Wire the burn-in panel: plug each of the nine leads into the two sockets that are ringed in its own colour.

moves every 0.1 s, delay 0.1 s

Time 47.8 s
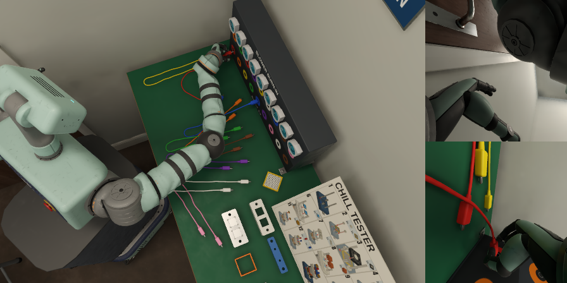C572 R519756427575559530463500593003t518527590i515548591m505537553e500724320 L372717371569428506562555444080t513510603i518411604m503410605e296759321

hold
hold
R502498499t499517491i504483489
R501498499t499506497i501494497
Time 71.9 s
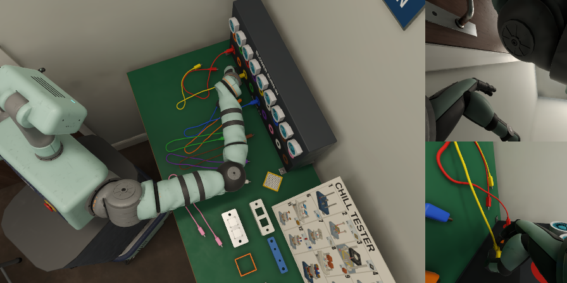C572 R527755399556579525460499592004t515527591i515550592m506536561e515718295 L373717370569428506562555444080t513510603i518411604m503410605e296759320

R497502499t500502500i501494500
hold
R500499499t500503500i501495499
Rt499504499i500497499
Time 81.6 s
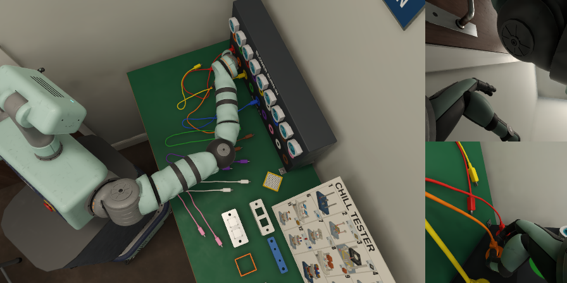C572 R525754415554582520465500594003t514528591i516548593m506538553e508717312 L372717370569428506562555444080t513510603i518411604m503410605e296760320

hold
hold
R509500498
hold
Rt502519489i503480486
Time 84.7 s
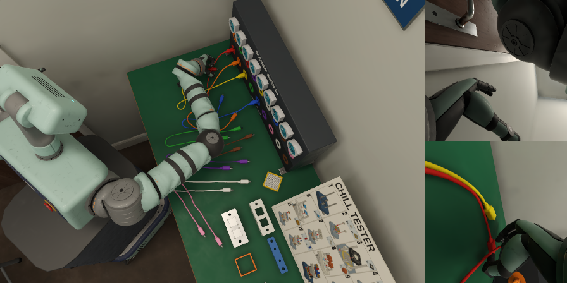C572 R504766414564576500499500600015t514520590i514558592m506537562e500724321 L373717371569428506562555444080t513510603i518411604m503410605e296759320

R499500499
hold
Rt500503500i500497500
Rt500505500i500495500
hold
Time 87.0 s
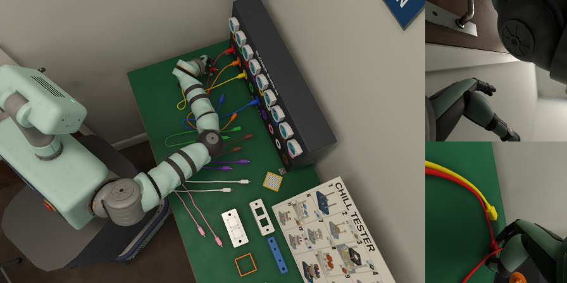C572 R504764414564577501499500600003t514527591i515548593m505537554e500723321 L373717371569428506562555444080t513510603i518411604m503410605e296759321

R503461490500493500500i506477481m500501498e515478489
R508456481500489500500e522477477
R513454473500486500500e526475465
R520457468500484500500
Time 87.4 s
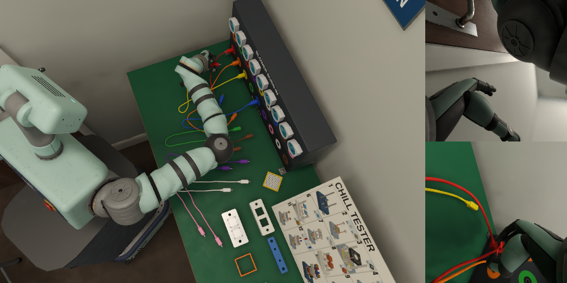C572 R506748409564576509485500599003t514527591i515548593m505538553e506716315 L372717371569428506562555444080t513510603i518411604m503410605e296759320

R526463468500484500500
R532474476500487500500
R535484487500491500500
R527492496500495500500
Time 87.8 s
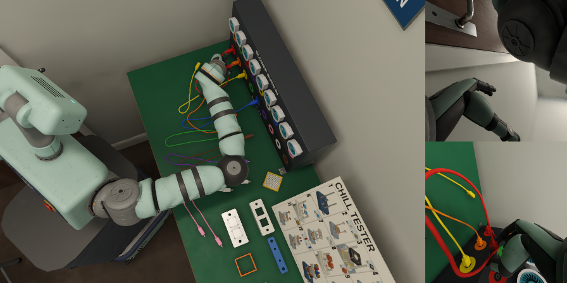C572 R518735398561576523464500593003t513527591i515548593m505538552e516707297 L373717370569428506562555444080t513510603i518411604m503410605e296759320

R516498501
R508499501
hold
hold
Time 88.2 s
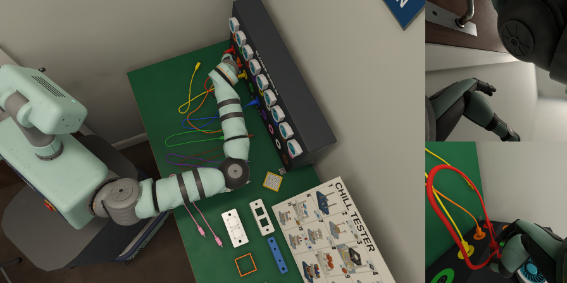C572 R525734398560576525462500592003t513527591i515548593m505538552e517706294 L373717371569428506562555444080t513510603i518411604m503410605e296759320

R501498500500501502500
R504498502499502504500
R505497502498502504500
R505498502499502503500
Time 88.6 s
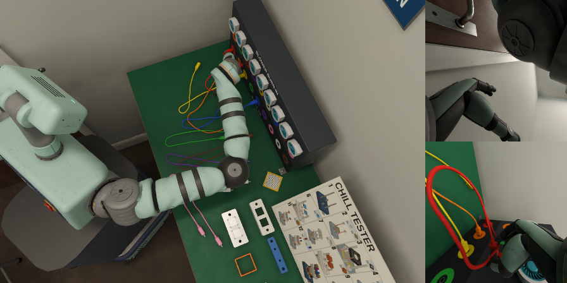C572 R526734399557579522464500593003t513527591i515548593m505538552e516706295 L373717370569428506562555444080t513510603i518411604m503410605e296759320

R505498502500501502500
R505497501
R506498501
R507498501
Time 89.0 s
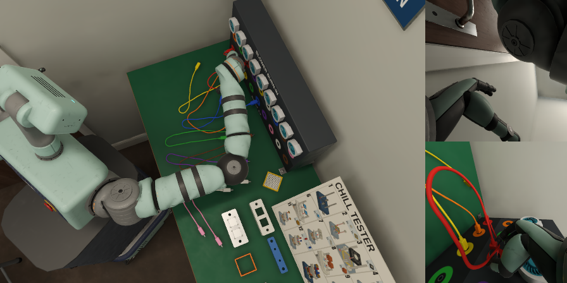C572 R529734400556580521464500593003t513527591i515548593m505538552e516706297 L373717370569428506562555444080t513510603i518411604m503410605e296759320

R508498500
R510499499
R511500500
R512501500
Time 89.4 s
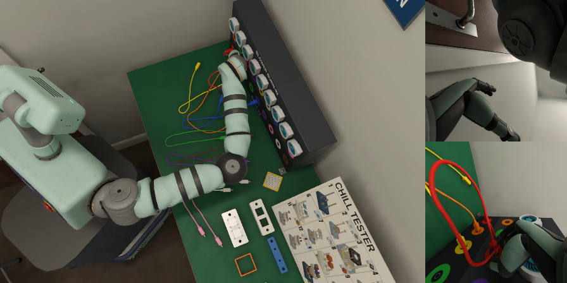C572 R531734401556580521464500593003t515528591i515548593m505538552e515706298 L372717370569428506562555444080t513510603i518411604m503410605e296759321

hold
hold
R505499497
hold
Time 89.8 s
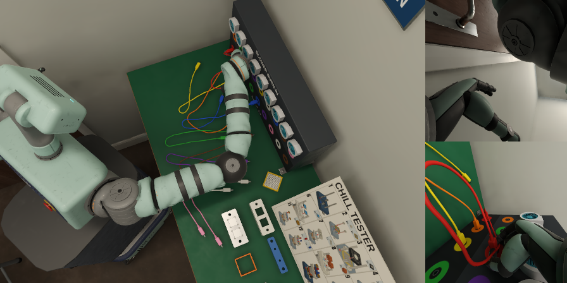C572 R532734402556580521464500593003t515528591i515548593m505538552e515706299 L372717371569428506562555444080t513510603i518411604m503410605e296759321

hold
R504499497t504524484
R502499498t503521487i505479483m500500501
R501498498t501510494i502491492m500499505
R500498498t500497499i500505497m500499507
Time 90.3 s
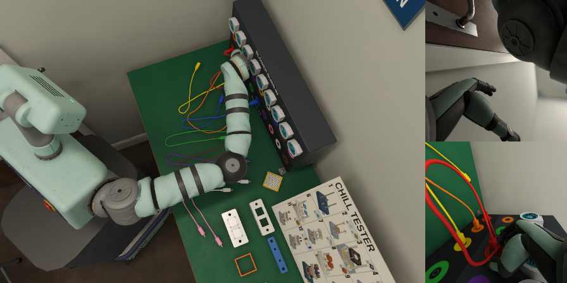C572 R532734402556580521464500593003t515528591i515548593m505538553e515706299 L372717371569428506562555444080t513510603i518411604m503410605e296759321

R499498498t499493500i499510498m500501506
R495494496t499491501i499511499m500500503
R489490494t499491501i499509500m500500504
R480485489500499500500t500497501i499506500
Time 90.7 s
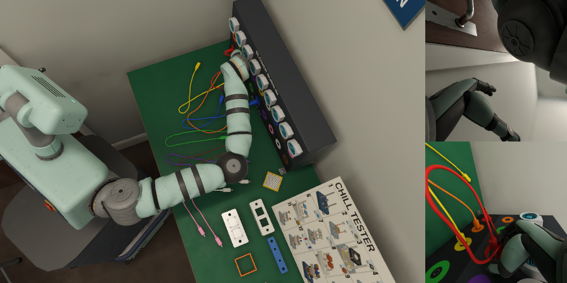C572 R532734401556580521465500594012t514523590i515557591m505538559e515705298 L373717370569428506562555444080t513510603i518411604m503410605e296759321

R474483482500497500500t501500500i499503500
R476491468500493499500t500505499i500497499
R482504456501490499500t501511496i502488496m500500498
R491516451501488499500t501516493i503482493m500500497
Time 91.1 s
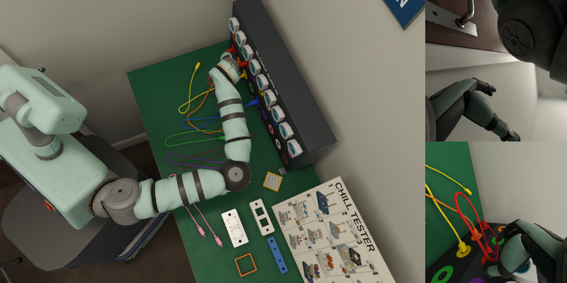C572 R522729393556579525460500591017t514520591i514562591m506537562e518702290 L372717371569428506562555444080t513510603i518411604m503410605e296759320

R498526452501486499500t502515494i503485494e503502446
R502533457501486499500t500492503i499506504m500500501
R504537462500488499500t499487505
R504537471500490499500m500500503
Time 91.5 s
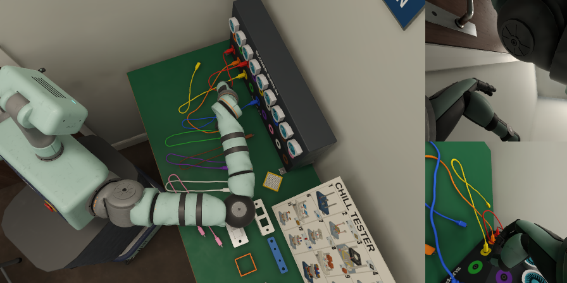C572 R520739373551577537442499582000t516534586i517547586m506537560e519704266 L373717370569428506562555444080t513510603i518411604m503410605e296760321

R503534480500493499500i499505501
R502525489500496499500
R500516495
R499507498
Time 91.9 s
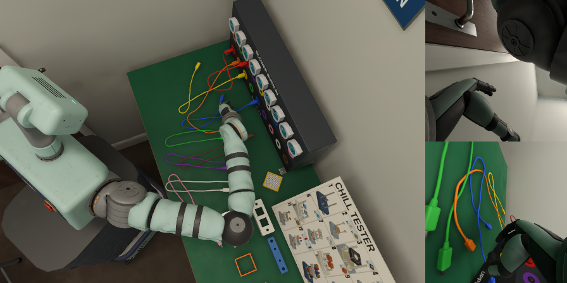C572 R522754364548576543434500575014t514521590i514558592m506537563e518707257 L373717370569428506562555444080t513510603i518411604m503410605e296760321

hold
hold
hold
R499500500500499500500
R500502499500497500500
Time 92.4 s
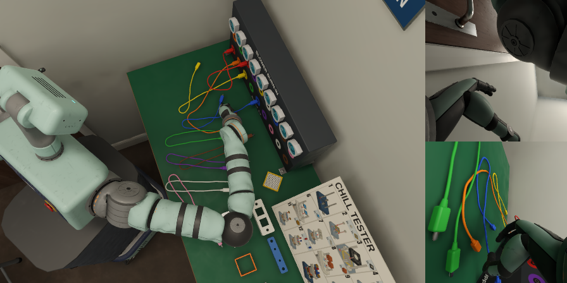C572 R522756363548576543433500575015t514520591i514558591m506537563e518707257 L373717370569428506562555444080t513510603i518411604m503410605e296760321

R501504498500494500500
R501505498500492500500
R501507499500490500500
R501508499500489500500
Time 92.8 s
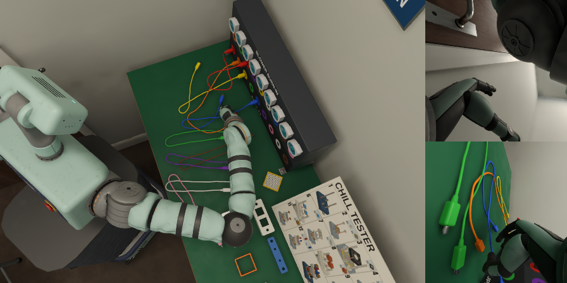C572 R522759363544577547427500569015t514520591i514558591m506537563e518709257 L373717370569428506562555444080t513510603i518411604m503410605e296760321

R500511499500490500500
R499511499500492500500
R500509499
R499507499
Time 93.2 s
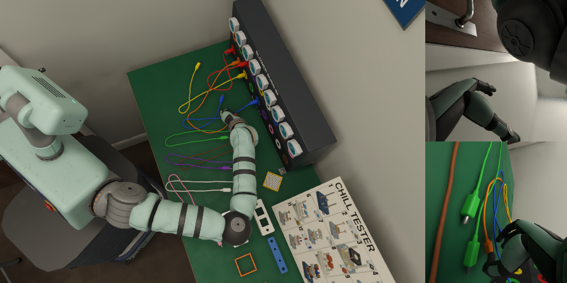C572 R523765363536577553418499557015t514520591i514558591m506537563e517715258 L373717370569428506562555444080t513510603i518411604m503410605e296760321

R499503500
hold
hold
Rt500503500i500498500
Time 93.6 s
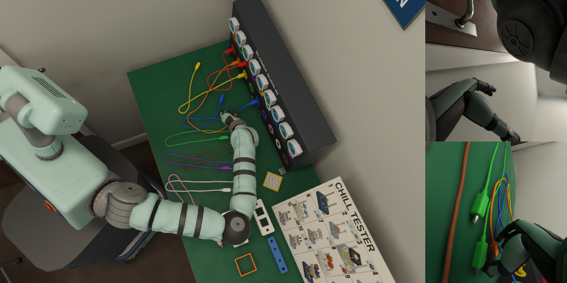C572 R523766363536577553418500557015t514520591i514558591m506537563e517716258 L373717370569428506562555444080t513510603i518411604m503410605e296760321

Rt500505500i500495500
hold
Ri500495500
Ri500495500
Rt500502500
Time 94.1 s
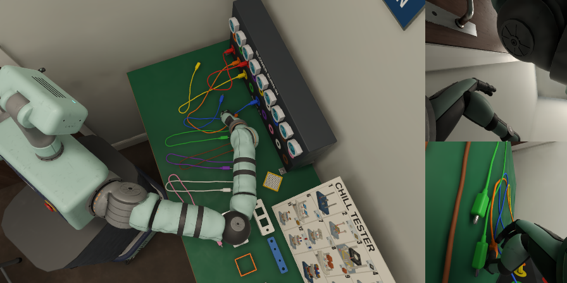C572 R523766363536577553418500557009t514524591i515554592m506537563e517716258 L373717370569428506562555444080t513510603i518411604m503410605e296760321

Rt500501500i500495500
Rt500497500i501495500
Ri501495500
Ri501494499
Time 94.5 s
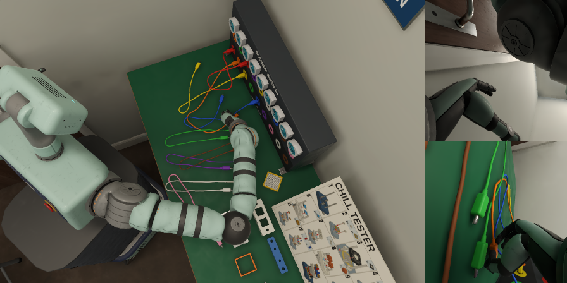C572 R523766363536577553418500557006t514525591i515550592m506537563e517716258 L373717370569428506562555444080t513510603i518411604m503410605e296760321

Ri500494499
R499499499i500494499
Ri501494499
Rt501506498i501495497m500500499
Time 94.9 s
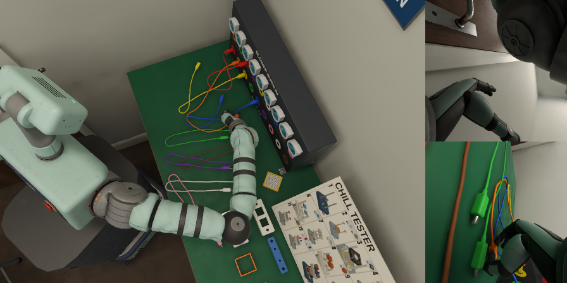C572 R523766363536577553418500557007t514522591i515546593m506537563e517716258 L373717370569428506562555444080t513510603i518411604m503410605e296760321

Rt502515494i503487491m500500497
Rt503523488i505481484
Rt503525485i506478481m500500497
Rm500500497
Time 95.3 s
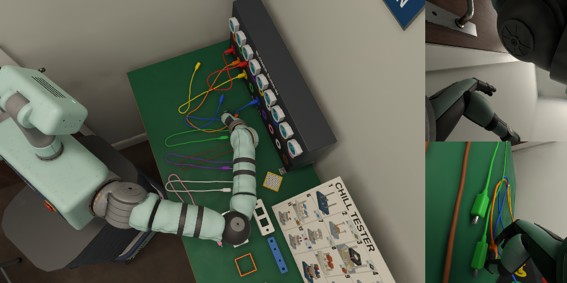C572 R523766363536577553418500557005t514524591i515546593m506537560e517716258 L373717370569428506562555444080t513510603i518411604m503410605e296760321

hold
Rt504524484i506477480m500500497
Rt504525484
Ri506476479m500500497
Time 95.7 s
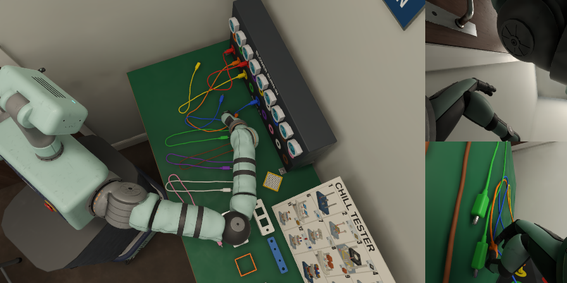C572 R523766363536577553418500557004t513525592i515546593m506537557e517716258 L373717370569428506562555444080t513510603i518411604m503410605e296760321

Rt504525483
R499498500m500500498
R499493500m500500498
R498486501i506475478m500501498
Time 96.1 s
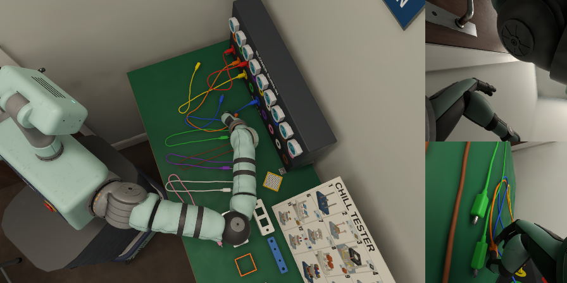C572 R523766363536577553418500557003t512526592i516546594m506537555e517716258 L373717370569428506562555444080t513510603i518411604m503410605e296760321

R491474503500502500500t505522486i505478481e501483501
R484465507500504499500t504518490i504481486m500501498e502476504
R478463519500507499500t504515492i504483488
R476465532500510500500t504517490i504481486
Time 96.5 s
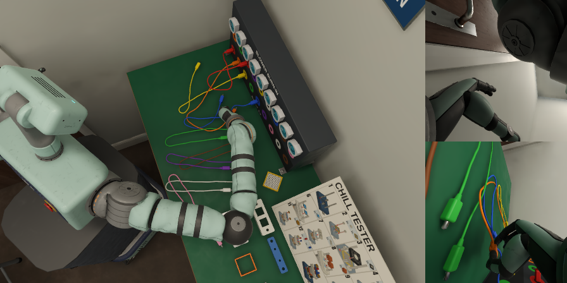C572 R519756365538577552420500559004t512526592i516546594m506538552e518709258 L373717370569428506562555444080t513510603i518411604m503410605e296759321

R477467541500512501500t504520488i505480483m500500501
R479471544500513501500t504522486i505478481
R482474547500514500500t505524485i506477479
R484476549501514500500t505526483i506475477
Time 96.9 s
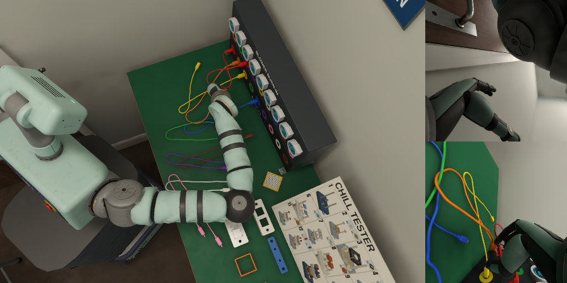C572 R510743381546577544431500573004t513525592i515546594m506538552e519705275 L373717370569428506562555444080t513510603i518411604m503410605e296759321

R487479551501514500500
R491483552500514500500
R496487553500513500500
R502491553501512499500
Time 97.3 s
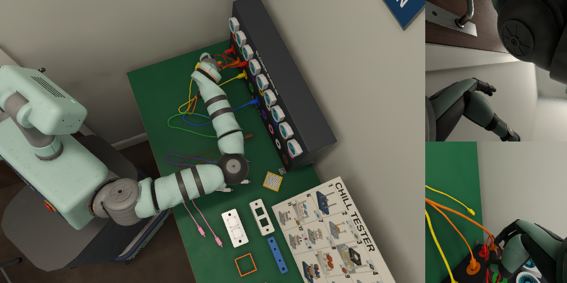C572 R506734404555577533448500586004t513525592i516545594m506538553e515704301 L373717370569428506562555444080t513510603i518411604m503410605e296759320

R510498545501509499500
R517504534501506500500
R517506520501504500500
R513504508
